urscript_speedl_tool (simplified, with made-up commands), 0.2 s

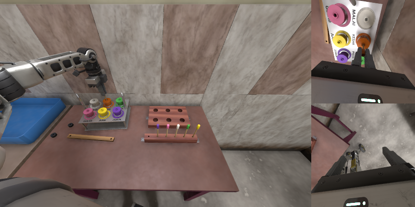R 449 288 26, 0 100 0, 81 0 -59, 110. L -303 366 486, 1 100 0, 6 0 100, 10. Base. Camera 1340, 0 68 73, 100 0 0

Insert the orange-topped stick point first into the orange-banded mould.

right: speedl(in_tool([0.000, 0.000, 0.000, 0.00, 0.00, 0.00]), a=5)
right: rq_move(0)
left: speedl(in_tool([0.004, 0.002, 0.086, -0.02, -0.02, 0.00]), a=5)
left: rq_move(255)
set_base([0.000, 0.000, 0.00])
